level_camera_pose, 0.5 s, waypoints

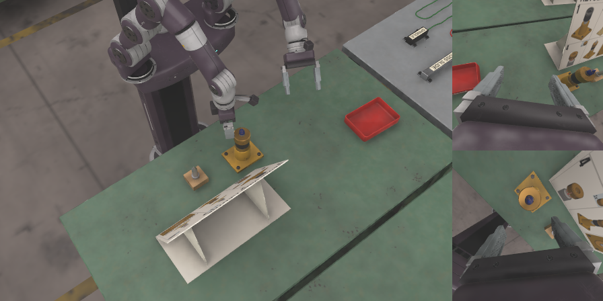R -49 1163 859, 3 99 12, 11 11 -99, 94. L 202 1151 978, 12 64 -76, -99 1 -14, 94. Base. Camera 1379, -4 84 54, 100 5 0
R488791465503599512511511401094 L551788494512564424401501486094 B500500500

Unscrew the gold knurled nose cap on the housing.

R498796465499600500471500404094
